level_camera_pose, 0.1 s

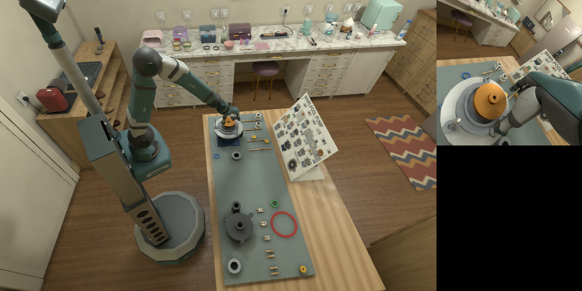R 69 861 859, -1 100 0, 89 1 45, 61, tips 15 -4 125, 15 99 126, 6 44 74. Base. Camera 1921, 0 78 63, 100 0 0
R517715465499600500589501545061t500500500i500500500m500500500 B500500500

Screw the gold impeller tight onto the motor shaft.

R517715465499600500589501545071t500493499i501506498m500500501
